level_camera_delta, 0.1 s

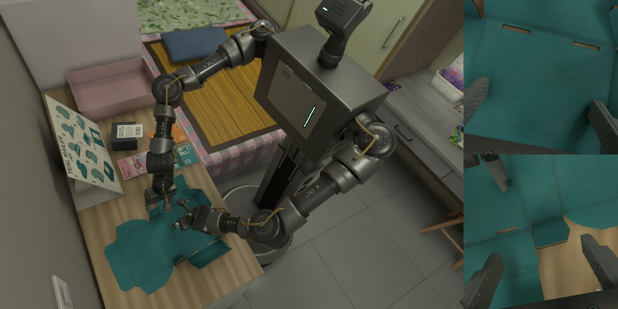R -135 1125 513, -12 99 -7, -82 -14 -55, 84. L -23 1209 494, -25 89 37, 83 0 56, 108. Base. Camera 1227, 11 82 57, 99 -14 0

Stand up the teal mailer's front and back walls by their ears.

R490539493496500505500 L503512501499500499501 B500500500
